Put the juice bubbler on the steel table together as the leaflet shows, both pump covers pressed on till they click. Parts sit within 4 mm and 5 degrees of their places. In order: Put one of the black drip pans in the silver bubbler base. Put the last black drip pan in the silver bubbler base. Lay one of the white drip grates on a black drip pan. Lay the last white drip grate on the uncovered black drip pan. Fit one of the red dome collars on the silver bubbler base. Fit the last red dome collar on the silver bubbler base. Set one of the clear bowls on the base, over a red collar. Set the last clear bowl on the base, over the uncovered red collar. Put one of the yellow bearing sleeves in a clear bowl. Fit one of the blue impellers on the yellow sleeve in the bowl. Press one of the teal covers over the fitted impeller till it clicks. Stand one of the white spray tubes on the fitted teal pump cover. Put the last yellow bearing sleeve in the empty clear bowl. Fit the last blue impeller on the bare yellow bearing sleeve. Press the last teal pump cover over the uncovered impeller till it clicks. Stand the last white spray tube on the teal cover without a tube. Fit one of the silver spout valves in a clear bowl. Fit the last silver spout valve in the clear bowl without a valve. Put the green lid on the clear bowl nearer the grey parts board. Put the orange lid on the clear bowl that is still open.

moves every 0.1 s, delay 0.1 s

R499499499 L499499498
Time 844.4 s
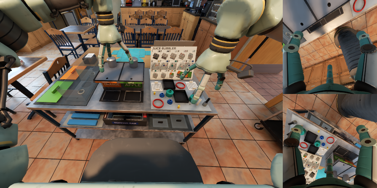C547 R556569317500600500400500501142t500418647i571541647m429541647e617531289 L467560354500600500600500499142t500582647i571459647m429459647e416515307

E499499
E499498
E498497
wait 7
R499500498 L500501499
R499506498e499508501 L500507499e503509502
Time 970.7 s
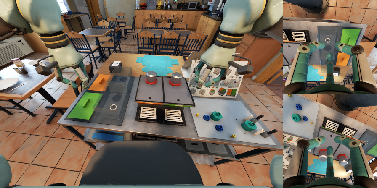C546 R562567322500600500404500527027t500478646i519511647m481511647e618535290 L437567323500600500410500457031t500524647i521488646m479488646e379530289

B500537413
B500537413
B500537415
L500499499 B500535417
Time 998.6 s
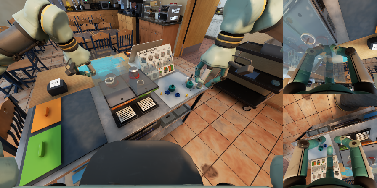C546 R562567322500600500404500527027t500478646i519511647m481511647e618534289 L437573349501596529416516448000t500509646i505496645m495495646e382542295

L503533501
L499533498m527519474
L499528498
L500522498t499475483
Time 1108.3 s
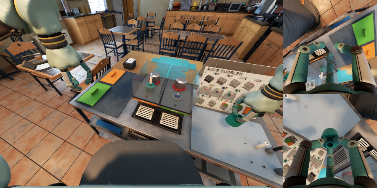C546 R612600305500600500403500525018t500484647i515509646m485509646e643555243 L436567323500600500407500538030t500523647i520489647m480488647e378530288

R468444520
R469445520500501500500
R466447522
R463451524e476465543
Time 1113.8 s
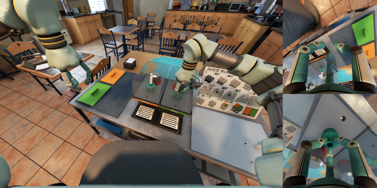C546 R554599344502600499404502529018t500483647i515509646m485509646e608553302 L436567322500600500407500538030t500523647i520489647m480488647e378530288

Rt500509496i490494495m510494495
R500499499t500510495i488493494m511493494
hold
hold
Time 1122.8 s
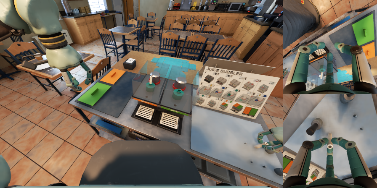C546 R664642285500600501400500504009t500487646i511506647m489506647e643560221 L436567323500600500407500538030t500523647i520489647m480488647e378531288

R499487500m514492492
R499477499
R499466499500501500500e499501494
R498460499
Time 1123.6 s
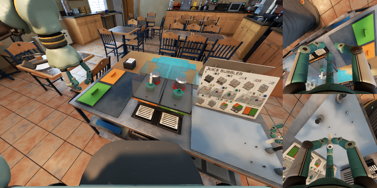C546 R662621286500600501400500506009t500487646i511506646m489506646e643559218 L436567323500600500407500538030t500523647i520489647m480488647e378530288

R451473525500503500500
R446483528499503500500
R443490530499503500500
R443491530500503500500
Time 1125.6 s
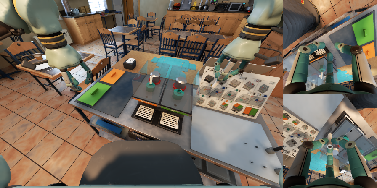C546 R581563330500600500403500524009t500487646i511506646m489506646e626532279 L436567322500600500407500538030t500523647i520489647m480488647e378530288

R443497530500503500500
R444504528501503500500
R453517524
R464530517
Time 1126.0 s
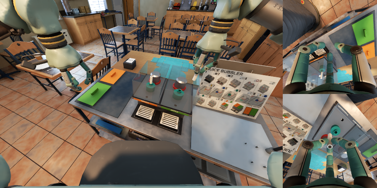C546 R562562341501600500404501528009t500487646i511506646m489506646e611529294 L436567322500600500407500538030t500523647i520489647m480488647e378530288

R480539510500501501500t500510494i487494492m513493492
R492539503
R500533500
R502525498501500500500
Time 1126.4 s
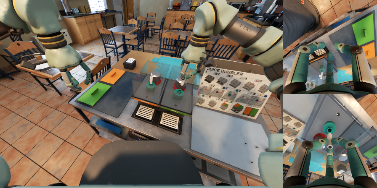C546 R554576345500600500404500529009t500488645i511506646m489506646e605538302 L436567322500600500407500538030t500523647i520489647m480488647e379530287

R501514498
R500505498
hold
hold
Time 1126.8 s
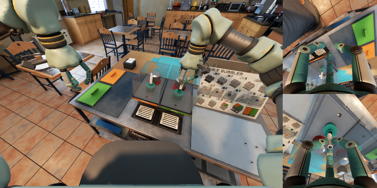C546 R554581345500600501404500529009t500488645i511507646m489506646e607543302 L436567322500600500407500538030t500523647i520489647m480488647e378530288

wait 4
R501499498
hold
hold
Rt500509496i487493493m514493492
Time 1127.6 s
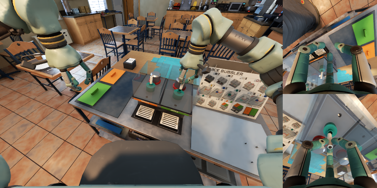C546 R555581345500600501404500529009t500488645i511507646m489506646e607543302 L436567322500600500407500538030t500523647i520489647m480488647e378530288

hold
hold
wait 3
R500500499
R500502498500500501500
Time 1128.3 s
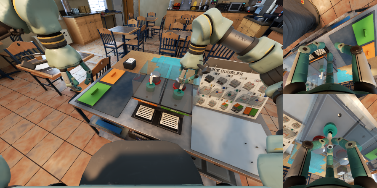C546 R555581345500600500404500529009t500487646i511506646m489506646e607543302 L436567322500600500407500538030t500523647i520489647m480488647e378530288

R500505498501500501500
R501506497501500502500
R501506497
R501505497501500501500
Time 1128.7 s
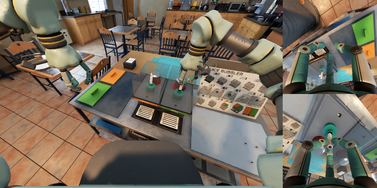C546 R555583345499600501404499529009t500487646i511506646m489506646e608545302 L436567322500600500407500538030t500523647i520489647m480488647e378530288

R500505497501500501500
R500506497
R500506498
R500506499
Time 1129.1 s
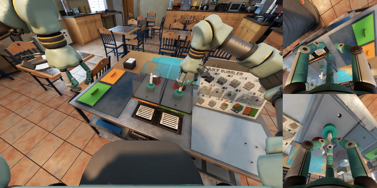C546 R555585344498600502404497529009t500487646i511506646m489506646e609547301 L436567322500600500407500538030t500523647i520489647m480488647e378530288

R500506499
R500506499
R500504499
R500502499
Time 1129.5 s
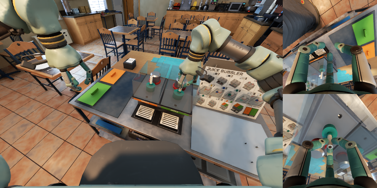C546 R555588344498600502404497529009t500487646i511506646m489506646e609549301 L436567322500600500407500538030t500523647i520489647m480488647e378530288

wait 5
R500500499
hold
hold
Rt500505498i493496497m508497496
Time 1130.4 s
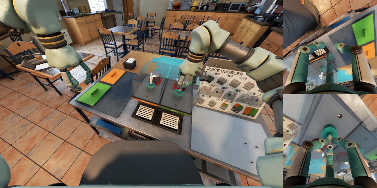C546 R555589344498600502404497529009t500487646i511506646m489506646e609549301 L436567322500600500407500538030t500523647i520489647m480488647e378530288

Rt500500501i499500500m501500500
Rt500498500i501501500m499501500
Rt500497500i502501500m498501500
Rt500496499i503502499m497502499
Rt500495500i505503500m495503500
Rt500497500
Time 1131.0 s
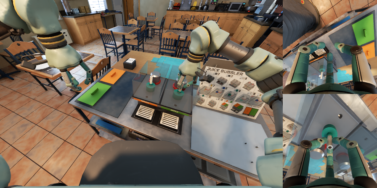C546 R554589344498600502404497529016t500483646i514508646m486508646e609550301 L436567322500600500407500538030t500523647i520489647m480488647e378530288

hold
Rt500499500
hold
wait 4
R500487499
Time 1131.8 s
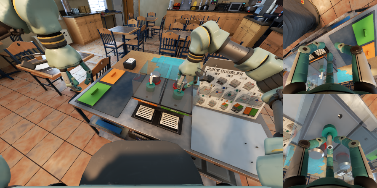C546 R554589344498600502404497529024t500480646i517510647m483510647e609550301 L436567322500600500407500538030t500523647i520489647m480488647e378530288

R501476499
R501462498
R504458495t500499501i501501500m499501500
R515459486499502502500
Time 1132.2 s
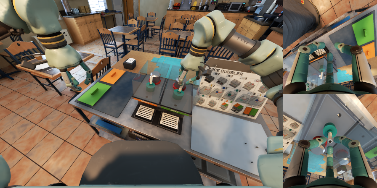C546 R555580344498600502404497529024t500480646i518510647m483510647e609545301 L436567322500600500407500538030t500523647i520489647m480488647e378530287

R530466477498504503500t500499500
R544478467497506504500
R551489462496507504500
R554498459495507504500
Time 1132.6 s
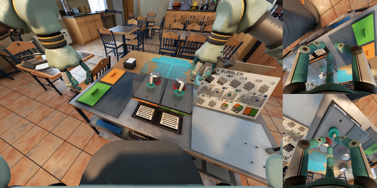C546 R565569336494600500406494534026t500479646i518511647m482511647e615538294 L436567322500600500407500538030t500523647i520489647m480488647e379530288

R553503459495507504500
R551511460495507505500
R549520462495508505500
R546530465495508505500
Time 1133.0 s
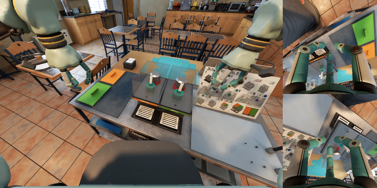C546 R584572322488599495410491542027t500479646i518511647m482511647e629541277 L436567322500600500407500538030t500523647i520489647m480488647e378530288

R542538468495507504500
R538544470495507504500
R536547471496507504500
R536547472496507504500
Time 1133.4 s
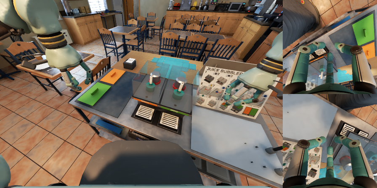C546 R599586310482598491415489551027t500479646i518511647m482511647e639550259 L436567322500600500407500538030t500523647i520489647m480488647e378530288

R536546471496507504500
R538543470496507504500
R541538467496508504500
R545531465496508504500
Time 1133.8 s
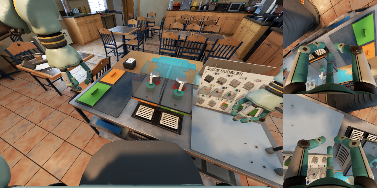C546 R612602300475596488420487559027t500479646i518511647m482511647e643556242 L436567322500600500407500538030t500523647i520489647m480488647e378530288

R548525463496507504500
R550518461496507504500
R551514460495507504500
R552511460495507504500
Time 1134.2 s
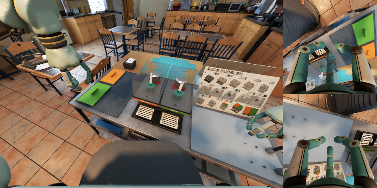C546 R629612287468594486427486567027t500479646i518511647m482511647e644556227 L436567323500600500407500538030t500523647i520489647m480488647e378530288

R552510460496507504500
R551510460496507504500
R551510460496507504500
R550511461496507503500
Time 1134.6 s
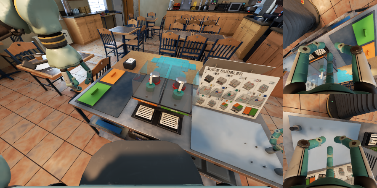C546 R648616273461591484434485574027t500479646i518511647m482511647e643553218 L436567323500600500407500538030t500523647i520489647m480488647e378530288

R547511463496506503500
R541514469496505502500
R534517476497504502500
R523519486498503501500
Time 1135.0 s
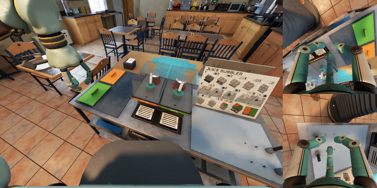C546 R664621261456588483441486579027t500479646i518511647m482511647e643553219 L436567323500600500407500538030t500523647i520489647m480488647e378530288

R515518493
R506512497
hold
hold
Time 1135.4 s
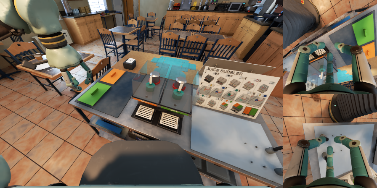C546 R669627258455588483442486581027t500479646i518511647m482511647e643555225 L435567323500600500407500538030t500523647i520489647m480488647e378530288

R499498499
hold
hold
hold
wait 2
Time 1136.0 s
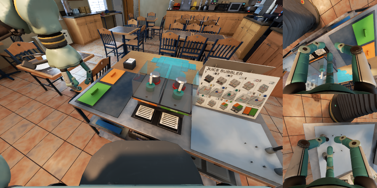C546 R669627258455588482442487581027t500479646i518511647m482511647e644555225 L435567323500600500407500538030t500523647i520489647m480488647e378530288

hold
hold
R498498499
R497498499
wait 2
R499498499
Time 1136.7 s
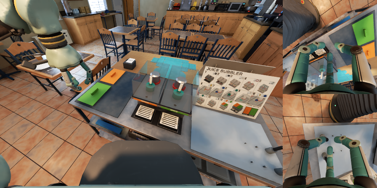C546 R669627258455588482442487581027t500479646i518511647m482511647e644555225 L435567323500600500407500538030t500523647i520489647m480488647e378530288

hold
R499500499
R498507498
R497515498
R497520498
R498521498t500504500i496497500m504498500
